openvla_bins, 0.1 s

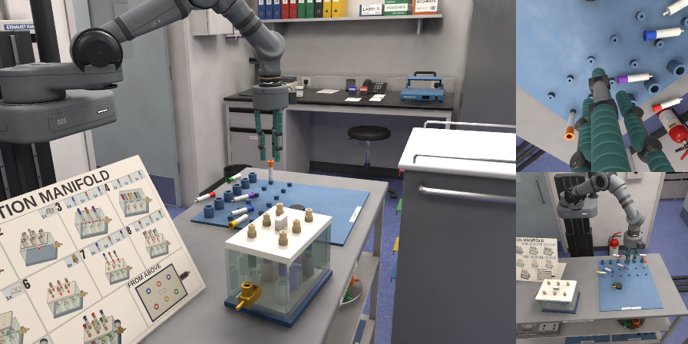R 40 -49 1294, 3 95 31, -37 30 -88, 34. Base. Camera 509, -3 -95 -31

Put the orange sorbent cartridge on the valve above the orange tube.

128 124 147 129 128 129 68 128 128 128
